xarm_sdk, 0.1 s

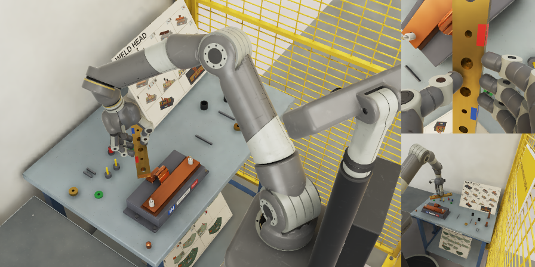R 584 -134 171, -22 -17 -96, 77 58 -28, 20, tips 0 -19 176, 30 25 178, 0 25 178, -30 25 178. Camera -68 748 1446, 29 -59 -75, -90 -44 0
arm.set_servo_cartesian([584.3, -134.2, 171.1, -164.0, 0.1, 126.8])
arm.set_gripper_position(114)
arm.move_thumb(0.0, -19.0, 176.0)
arm.move_index(30.3, 24.7, 177.9)
arm.move_middle(0.0, 24.7, 177.9)
arm.move_ring(-30.3, 24.6, 177.8)

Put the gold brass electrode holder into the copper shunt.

arm.set_servo_cartesian([571.9, -131.9, 175.4, -163.7, 0.0, 138.3])
arm.set_gripper_position(31)
arm.move_thumb(0.0, 8.4, 161.5)
arm.move_index(30.3, 10.6, 173.7)
arm.move_middle(0.0, 10.2, 172.8)
arm.move_ring(-30.3, 10.1, 173.1)
